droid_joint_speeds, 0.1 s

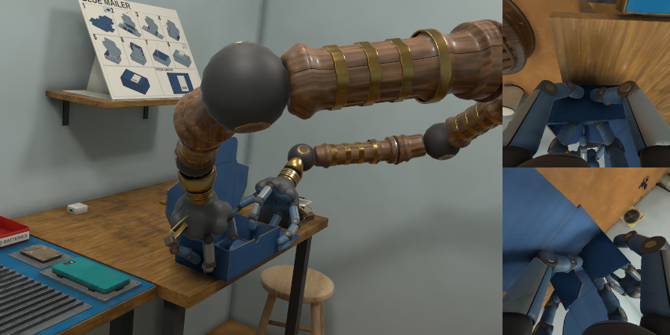R joints 53 58 -99 87 108 -53 -71, 689 -74 847, 2 79 -61, 2 61 79, 29, tips 0 -23 177, 78 0 179, 0 26 176, -89 1 180. L joints 48 81 -114 97 92 -44 -89, 694 143 841, 10 -43 -90, 70 67 -24, 24, tips 0 24 174, 25 6 174, -3 -20 175, -22 -4 176. Torso joints 372. Base. Camera 78 1113 1309, 47 -86 -21, -86 -50 11

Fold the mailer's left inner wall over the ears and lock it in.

[0.00, 0.00, 0.00, 0.01, 0.00, 0.00, 0.01, 0.85, 0.000, 0.000, 0.000, 0.000, 0.000, 0.000, 0.000, 0.000, 0.000, 0.000, 0.000, 0.000, -0.27, 0.25, -0.11, 0.09, -0.38, -0.18, 0.53, 0.95, 0.000, -0.003, -0.012, -0.011, -0.011, -0.010, 0.010, 0.012, -0.011, 0.011, 0.001, -0.011, -0.001, 0.000, 0.000, 0.00]
